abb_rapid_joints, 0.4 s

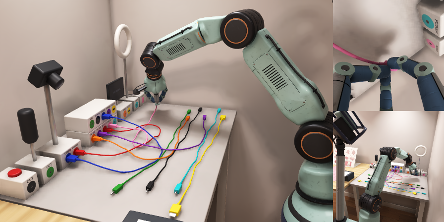R joints 16 21 79 -30 52 67, 574 -273 58, 15 -51 -85, 36 -77 53, 3, tips 0 -5 132, 11 0 144, -12 0 144. Torso joints 51. Base. Camera 149 843 446, 30 -89 -35, -95 -32 -2
MoveAbsJ [16.2,21.3,79.5,-30.0,52.2,66.5], vmax, fine, tool0;
g_MoveTo 2.7;
Set_thumb [0.0,-5.3,132.5];
Set_index [11.0,0.3,144.2];
Set_middle [-11.7,0.4,144.1];
Set_torso [50.7];
Set_base [0.0,0.0,0.0];

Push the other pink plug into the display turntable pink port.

MoveAbsJ [20.6,19.2,82.1,-22.7,43.8,43.0], vmax, fine, tool0;
g_MoveTo 0.0;
Set_thumb [0.0,-5.2,132.0];
Set_index [-7.9,-1.8,134.2];
Set_middle [7.3,-1.6,134.0];
